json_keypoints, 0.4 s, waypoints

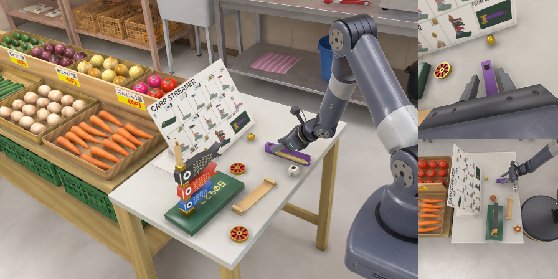R 553 -207 41, 77 1 -64, 0 -100 -1, 46. Base. Camera -28 836 948, 53 -61 -59, -80 -60 -10
{"arm": {"points": [460.9, -208.0, 117.9, 552.6, -174.1, 40.8, 552.9, -240.1, 40.5]}, "base": [0.0, 0.0, 0.000]}

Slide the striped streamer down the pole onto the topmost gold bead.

{"arm": {"points": [468.4, -207.9, 100.3, 560.1, -174.1, 23.3, 560.4, -240.1, 22.9]}, "base": [0.1, -0.1, 0.000]}
